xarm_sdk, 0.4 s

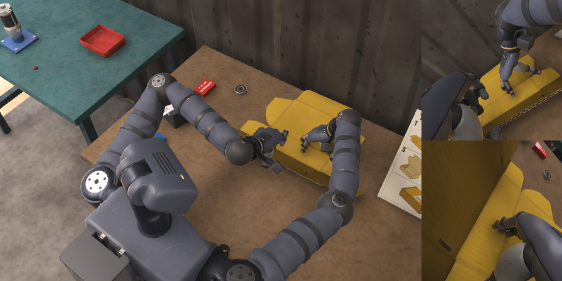R 663 -79 26, 3 -15 -99, -1 99 -15, 96, tips 15 -12 123, 21 106 124, 4 107 125, -13 107 122, -28 104 102. L 488 -29 179, 26 0 -97, -97 -3 -26, 29, tips 16 -17 107, 16 -78 107, 6 -44 74, -10 -40 66, -21 -39 60. Base. Camera -271 -551 1370, 44 46 -77, 64 -77 -9
right.set_servo_cartesian([662.8, -78.5, 25.7, -171.5, 1.6, -179.0])
right.set_gripper_position(850)
right.move_thumb(15.0, -12.1, 123.0)
right.move_index(21.1, 105.7, 124.2)
right.move_middle(3.7, 107.0, 125.1)
right.move_ring(-12.5, 106.7, 121.6)
right.move_little(-28.1, 104.4, 102.2)
left.set_servo_cartesian([488.4, -28.6, 179.0, -165.1, -0.2, -88.3])
left.set_gripper_position(256)
left.move_thumb(15.6, -16.8, 106.5)
left.move_index(15.9, -77.6, 107.5)
left.move_middle(5.9, -43.7, 74.0)
left.move_ring(-9.7, -40.2, 65.9)
left.move_little(-21.1, -39.2, 59.8)
base.move(0.0, 0.0, 0.0)

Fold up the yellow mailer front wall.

right.set_servo_cartesian([662.1, -78.7, 4.9, -168.0, 0.2, -178.5])
right.move_thumb(14.9, -12.0, 123.1)
right.move_index(21.1, 105.6, 124.3)
right.move_middle(4.7, 118.1, 124.1)
right.move_ring(-12.6, 106.7, 121.6)
left.set_servo_cartesian([536.7, -25.1, 200.6, -164.0, -0.1, -88.1])
left.set_gripper_position(250)
left.move_thumb(16.3, -17.0, 106.3)
left.move_index(16.1, -77.7, 107.9)
left.move_middle(5.9, -43.6, 74.5)
left.move_ring(-9.8, -40.5, 65.9)
left.move_little(-20.9, -39.1, 60.1)
